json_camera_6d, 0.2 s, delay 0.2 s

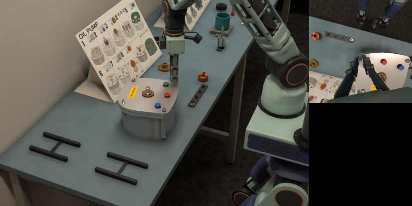R 70 -90 1732, 2 81 59, 8 58 -81, 18. Base. Camera 1101, -1 -81 -59
{"arm": {"position": [0.070, -0.090, 1.732], "rotation": [0.997, -0.060, 0.053, 0.078, 0.584, -0.808], "gripper": 0.018}, "base": [0.000, 0.000, 0.000]}

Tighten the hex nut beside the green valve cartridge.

{"arm": {"position": [0.070, -0.098, 1.726], "rotation": [0.930, -0.230, 0.288, 0.368, 0.542, -0.755], "gripper": 0.027}, "base": [0.000, 0.000, 0.000]}
